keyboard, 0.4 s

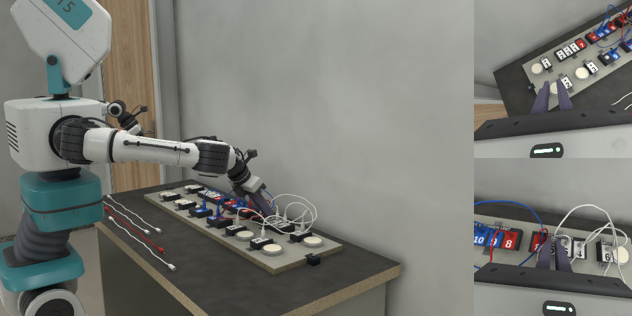R 89 493 1425, 49 81 32, 56 -1 -83, 10. L -331 374 1785, 56 82 11, 19 0 -98, 19. Base. Camera 554, -1 21 98, 100 3 0

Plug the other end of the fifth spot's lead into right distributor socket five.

R> z15
